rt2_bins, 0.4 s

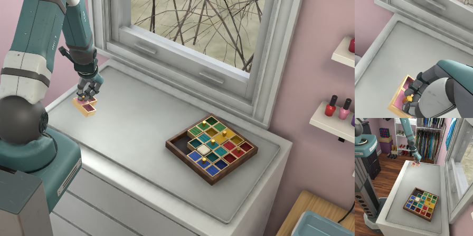R 523 116 117, -26 36 -90, 83 -39 -40, 5, tips 15 36 124, 24 59 125, 6 54 124. Base. Camera -573 -545 1222, 70 21 -69, 34 -94 6

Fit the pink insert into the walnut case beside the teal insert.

0 129 47 129 118 112 119 255 128 129 128 128 126 128 128 127 128 128 128 128
